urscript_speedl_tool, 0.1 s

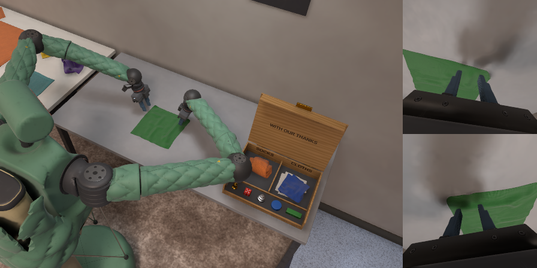R -50 1411 1238, -25 96 12, -43 0 -91, 37. L -258 1408 1332, 25 96 -11, 42 0 91, 38. Base. Camera 2258, 3 78 63, 100 -4 0

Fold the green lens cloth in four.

speedl(in_tool([-0.025, 0.099, -0.019, -0.03, 0.44, 0.01]), a=5) # right
rq_move(157) # right
speedl(in_tool([-0.028, -0.099, -0.012, 0.02, 0.42, 0.00]), a=5) # left
rq_move(157) # left
set_base([0.000, 0.000, 0.00])
